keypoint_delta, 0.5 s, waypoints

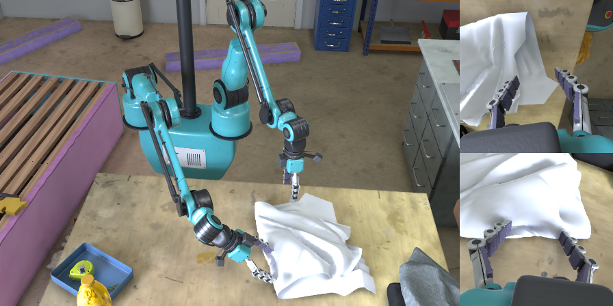R 122 1273 983, 74 67 2, 2 0 -100, 100. L 200 1202 1243, 0 100 0, -16 0 99, 78. Camera 1291, 0 64 77, 100 0 0

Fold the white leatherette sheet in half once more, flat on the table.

R500501500500500496500499505 L501573498
